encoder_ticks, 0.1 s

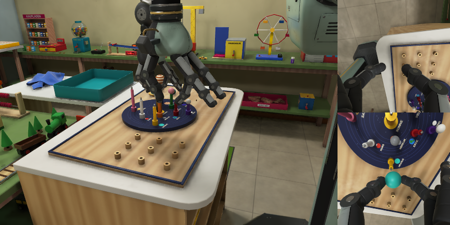R joints 106 -3 -115 77 -69 23 -24, 539 47 162, -4 -1 -100, -97 -24 4, 24, tips 0 -22 145, 23 85 142, 0 19 147, -23 84 143. L joints 140 67 -132 127 -83 17 -53, 407 361 252, 0 0 -100, 96 -28 0, 27, tips 0 23 145, 23 -103 129, 0 -22 146, -23 -103 129. Torso joints 760. Base. Camera 276 857 435, 24 -89 -40, -97 -25 -3
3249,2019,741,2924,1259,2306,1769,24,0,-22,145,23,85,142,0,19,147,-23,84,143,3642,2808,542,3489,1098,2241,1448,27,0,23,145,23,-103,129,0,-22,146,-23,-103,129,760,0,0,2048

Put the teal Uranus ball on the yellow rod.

3240,2010,738,2909,1264,2300,1776,9,0,-11,141,23,85,143,0,2,140,-23,88,139,3641,2807,542,3489,1100,2241,1450,28,0,23,144,23,-103,129,0,-22,146,-23,-103,129,761,0,0,2048
